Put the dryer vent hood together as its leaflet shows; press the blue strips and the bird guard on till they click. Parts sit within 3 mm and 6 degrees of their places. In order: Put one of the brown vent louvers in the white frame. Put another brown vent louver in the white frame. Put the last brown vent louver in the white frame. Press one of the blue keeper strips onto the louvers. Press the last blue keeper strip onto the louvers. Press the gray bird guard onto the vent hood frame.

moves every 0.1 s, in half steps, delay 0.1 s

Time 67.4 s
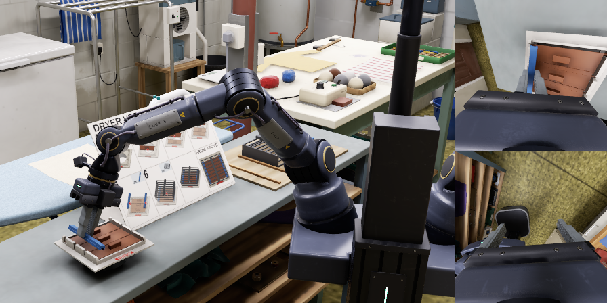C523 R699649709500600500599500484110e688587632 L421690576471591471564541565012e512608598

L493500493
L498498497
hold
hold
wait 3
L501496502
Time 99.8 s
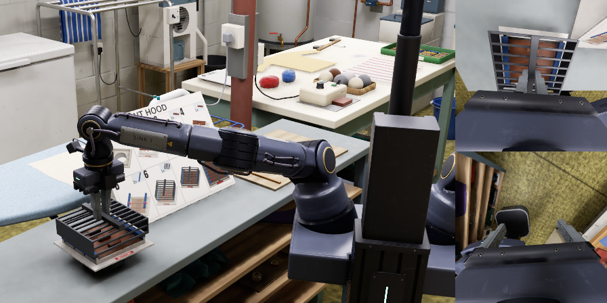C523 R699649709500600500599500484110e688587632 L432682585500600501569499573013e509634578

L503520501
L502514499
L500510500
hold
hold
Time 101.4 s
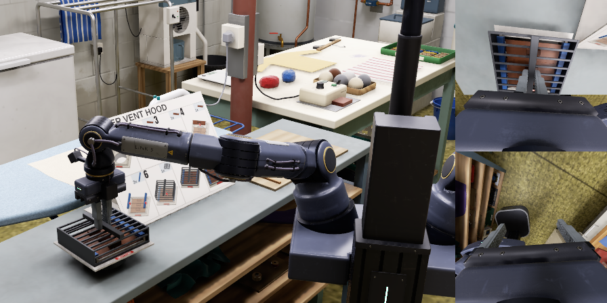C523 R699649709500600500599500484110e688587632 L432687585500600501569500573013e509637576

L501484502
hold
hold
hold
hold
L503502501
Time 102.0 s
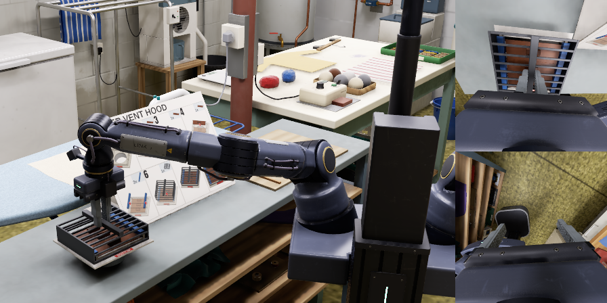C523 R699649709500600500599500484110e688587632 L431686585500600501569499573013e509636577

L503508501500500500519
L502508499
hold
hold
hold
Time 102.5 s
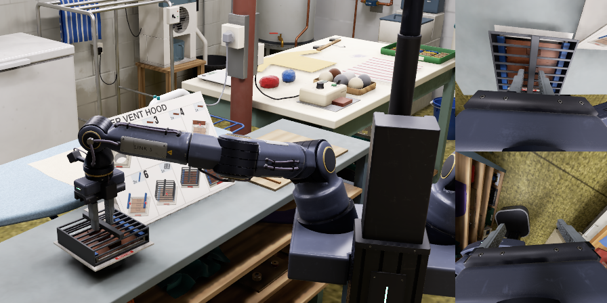C523 R699649709500600500599500484110e688587632 L432687585500600501569499573032e509637577

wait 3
L503494501
L503488501
L503474501
L503458501
L513440506
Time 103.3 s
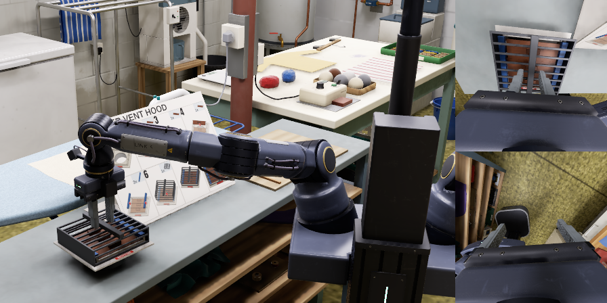C523 R699649709500600500599500484110e688587632 L432685585500600501569499573032e509636577

L525430510
L544426518
L559426523
L560434524
L552448520e545452505
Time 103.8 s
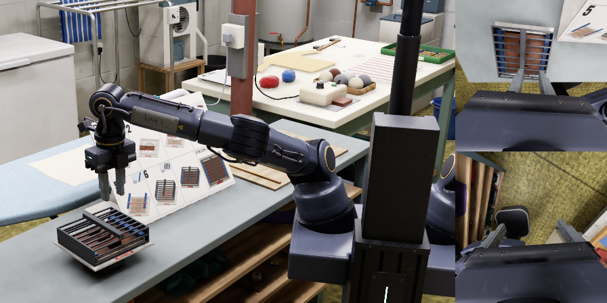C523 R699649709500600500599500484110e688587632 L440667589500600501569500573032e516625578

L535468516e533462508
L520482509
L507494503
hold
hold
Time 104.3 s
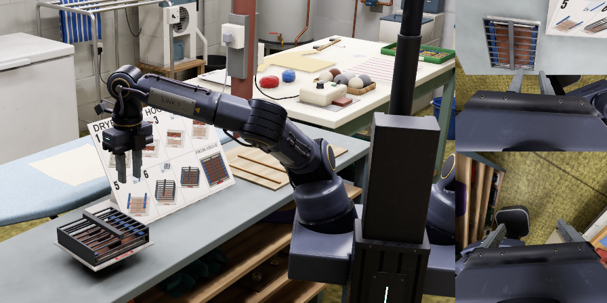C523 R699649709500600500599500484110e688587632 L448660592500600501569500573032e523618579

hold
hold
hold
hold
hold
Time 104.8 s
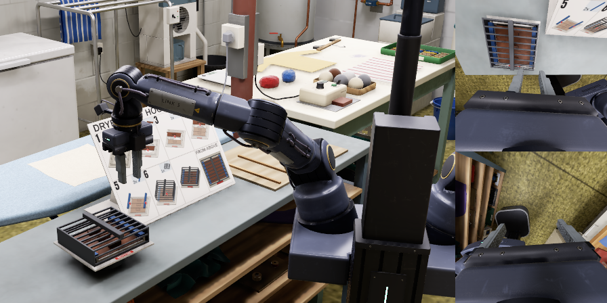C523 R699649709500600500599500484110e688587632 L448660592500600501569499573032e523618579

hold
hold
hold
hold
hold
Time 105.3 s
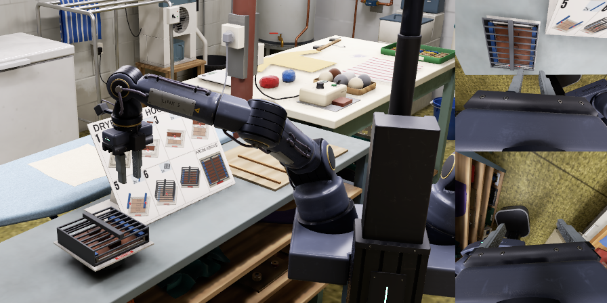C523 R699649709500600500599500484110e688587632 L448660592500600501569499573032e523618579

done
